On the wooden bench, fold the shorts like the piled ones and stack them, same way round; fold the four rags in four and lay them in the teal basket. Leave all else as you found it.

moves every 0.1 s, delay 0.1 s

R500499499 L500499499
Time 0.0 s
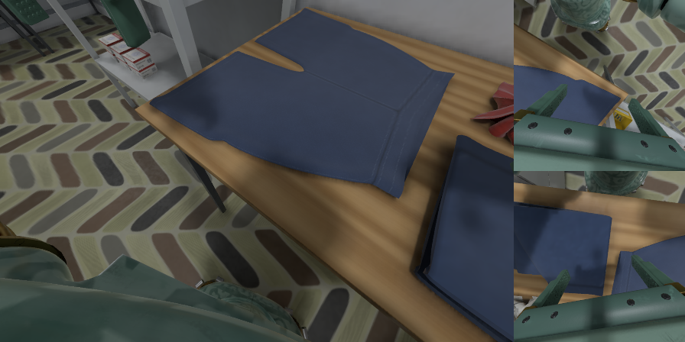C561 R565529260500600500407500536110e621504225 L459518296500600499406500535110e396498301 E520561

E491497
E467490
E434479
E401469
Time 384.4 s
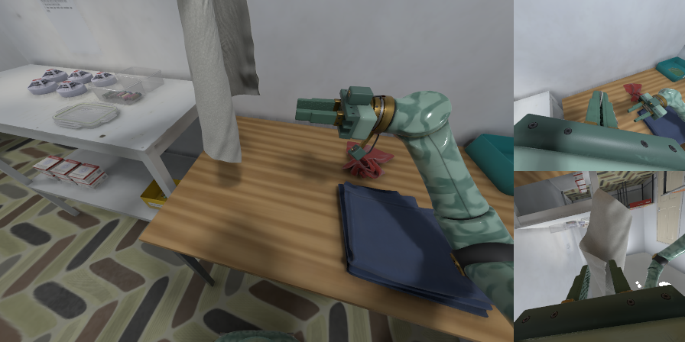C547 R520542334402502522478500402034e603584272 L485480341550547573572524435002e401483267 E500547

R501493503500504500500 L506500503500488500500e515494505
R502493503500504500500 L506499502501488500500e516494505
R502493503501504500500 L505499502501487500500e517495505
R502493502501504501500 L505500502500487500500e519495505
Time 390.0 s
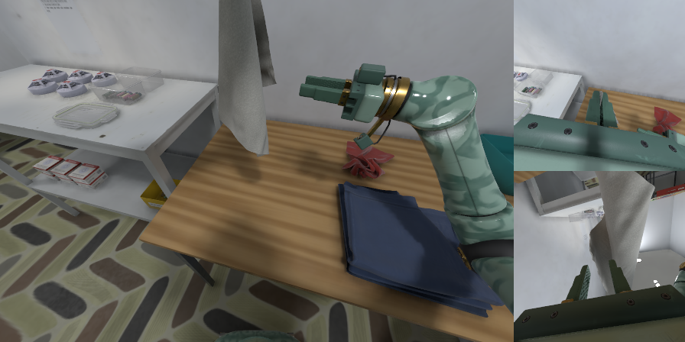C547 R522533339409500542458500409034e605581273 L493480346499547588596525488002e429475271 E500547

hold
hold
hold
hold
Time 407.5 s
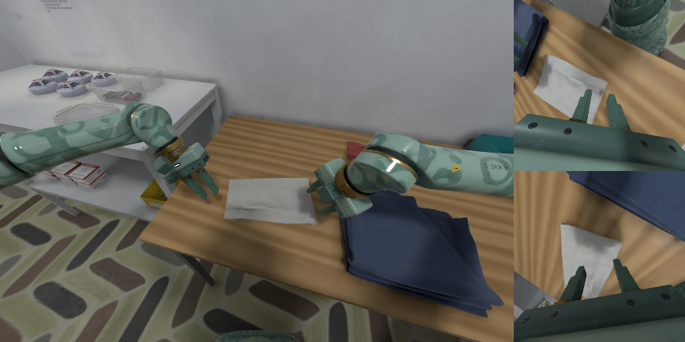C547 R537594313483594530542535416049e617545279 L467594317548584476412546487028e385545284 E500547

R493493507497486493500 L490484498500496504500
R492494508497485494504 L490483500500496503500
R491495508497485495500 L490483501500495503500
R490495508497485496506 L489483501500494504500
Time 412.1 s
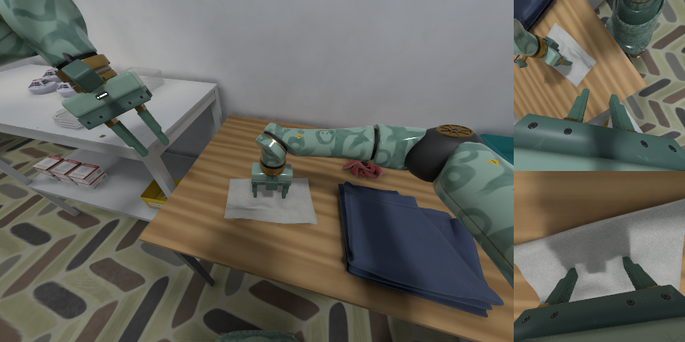C547 R508616332499600500600501494082e574547303 L446557319533594491414527457037e378523274 E500547

hold
R500502500500500501496
hold
hold
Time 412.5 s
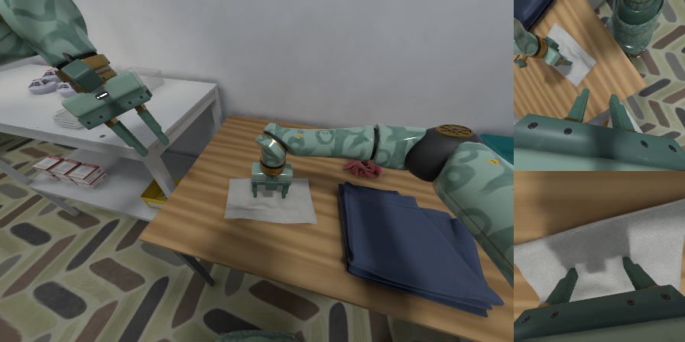C547 R508616332499600500600501494080e574547303 L446557319533594491414527457037e378523274 E500547

R500502499500499501497
hold
hold
R500502500500500500495
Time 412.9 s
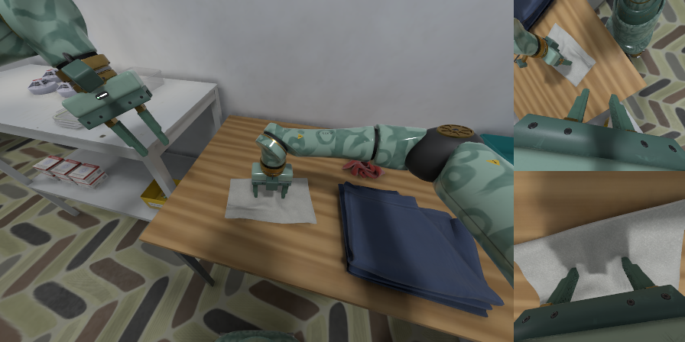C547 R508616332499600500600501495077e574547303 L446557319533594491414527457037e378523274 E500547

hold
R500502499500500501497
R500502499500500501490
hold
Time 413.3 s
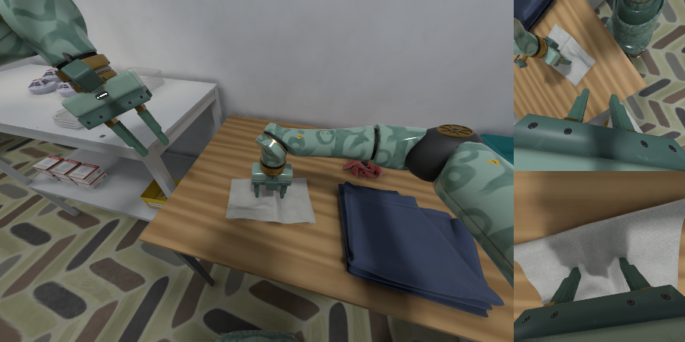C547 R508616332499600500600501494062e574547303 L446557319533594491414527457037e378523274 E500547

hold
hold
R500502500500500501493
hold
hold
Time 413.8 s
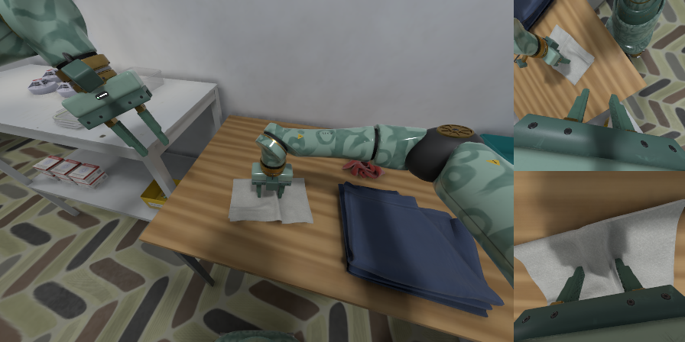C547 R508616332499600500600501494056e574547303 L446557319533594491414527457037e378523274 E500547

R500502499500500500492
hold
hold
R500502499500500501492
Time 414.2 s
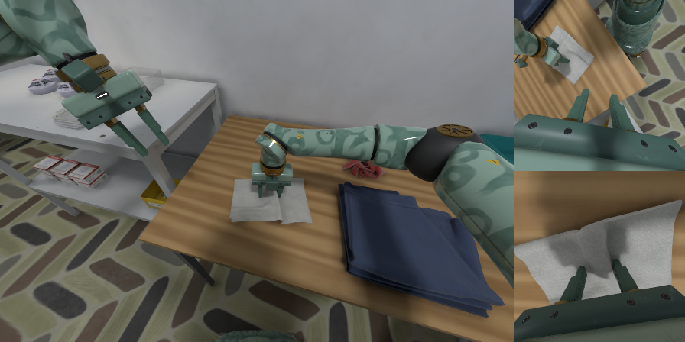C547 R508616332499600501600501494048e574547303 L446557319533594491414527457037e378523274 E500547

hold
hold
R500502500499500500496
hold
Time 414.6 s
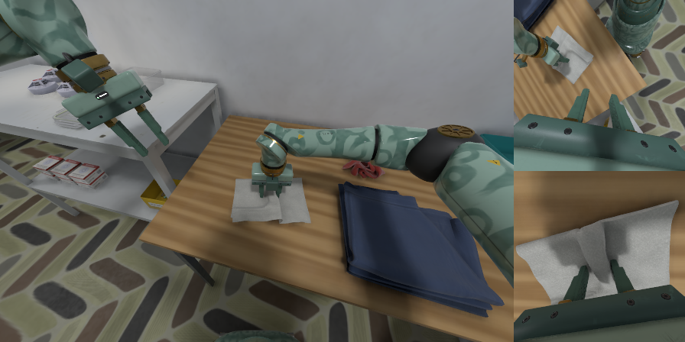C547 R508616332499600500600501494036e574547303 L446557319533594491414527457037e378523274 E500547

R500502500500500500497
hold
hold
hold
R500502499500500501497
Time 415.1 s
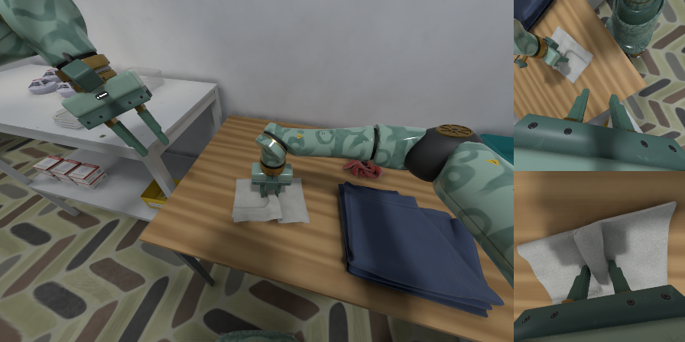C547 R508616332499600500600501494033e574547303 L446557319533594491414527457037e378523274 E500547

R500502499500500501508
hold
hold
R500502499500500500490
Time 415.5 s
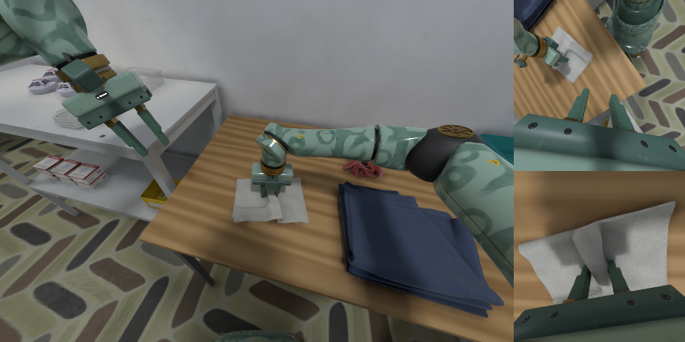C547 R508616332499600500600501494031e574547303 L446557319533594491414527457037e378523274 E500547

hold
hold
hold
R500502500500500500492
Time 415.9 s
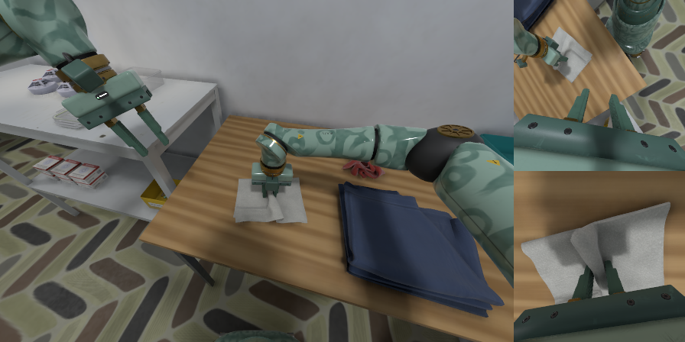C547 R508616332499600500600501494022e574547303 L446557319533594491414527457037e378523274 E500547

hold
hold
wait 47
R500502499500500500493
hold
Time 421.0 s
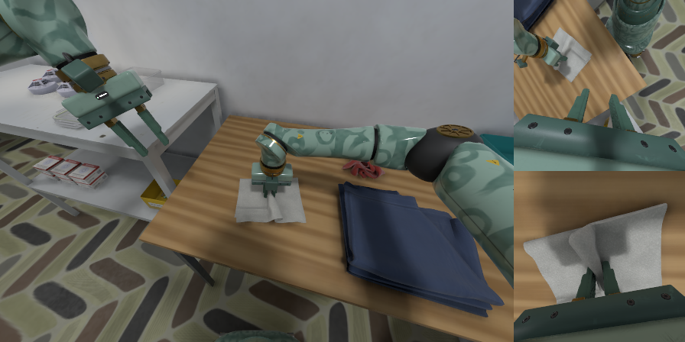C547 R508616332499600500600501494014e574547303 L446557319533594491414527457037e378523274 E500547

hold
hold
R500502500500500501495
hold
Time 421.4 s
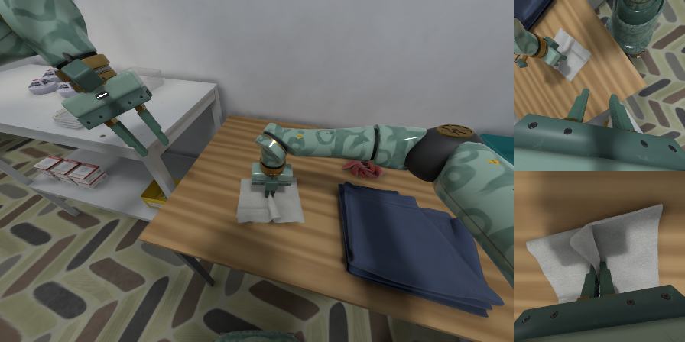C547 R508616332499600500600501494003e574547303 L446557319533594491414527457037e378523274 E500547

R501502500500500500500
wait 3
R500498500
R500494500
R500488499
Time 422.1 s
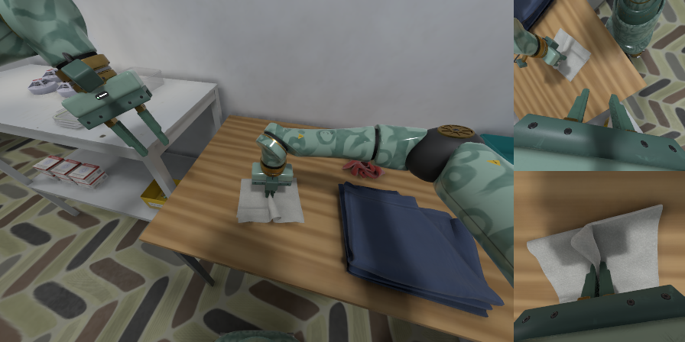C547 R508616332499600500600501494003e574547302 L446557319533594491414527457037e378523274 E500547

R500483499
R500481499
R501482500
R501483500
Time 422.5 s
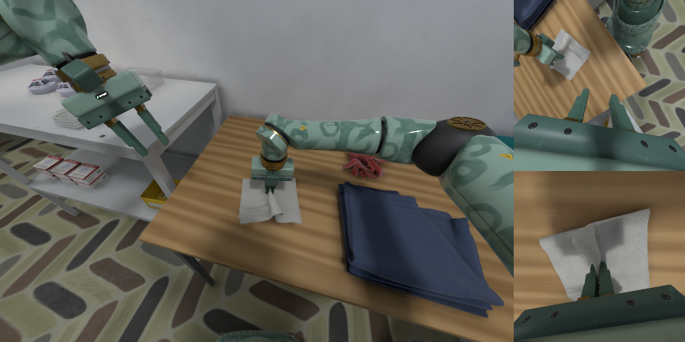C547 R508610331499600501600501494003e575543303 L446557319533594491414527457037e378523274 E500547

R500481500
R500482499
R500482500
R500482500
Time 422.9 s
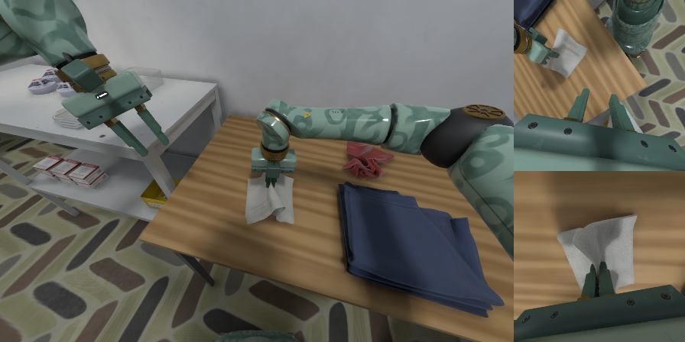C547 R508602332499600501600501494003e575538303 L446557319533594491414527457037e378523274 E500547

R500482499
R500482499
R500482500
R500483500
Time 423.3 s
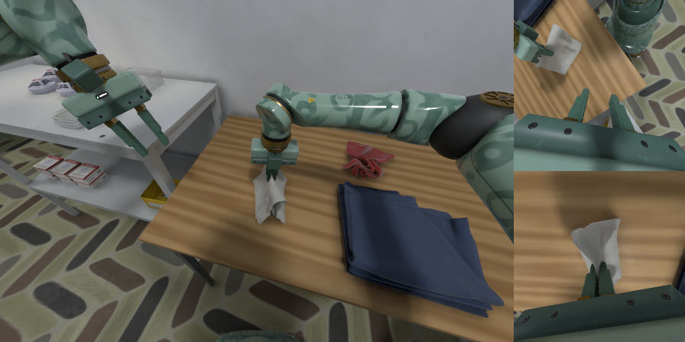C547 R508594331499600501600501494003e576534302 L446557319533594491414527457037e378523274 E500547

R500482500
R500482499
R500482499
R500482500
